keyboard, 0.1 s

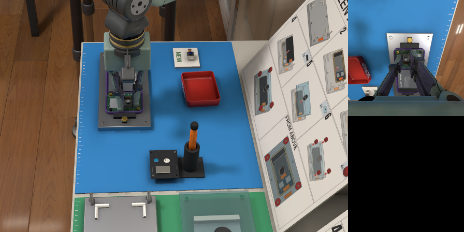R -53 817 823, 0 100 0, -100 0 -7, 17. Camera 851, 3 72 69, 100 -5 0

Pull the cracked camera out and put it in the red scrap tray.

> x8
